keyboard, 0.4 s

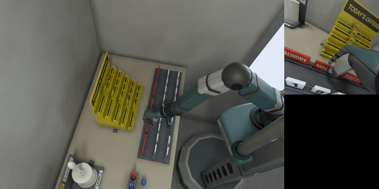R 66 1194 448, -15 97 -19, -92 -6 39, 4, tips 16 33 124, 16 60 126, 6 44 74. Base. Camera 1245, 2 88 47, 100 -3 0

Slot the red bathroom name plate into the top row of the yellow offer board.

> f10 x4 thumb 0 5 0 index 1 -8 0
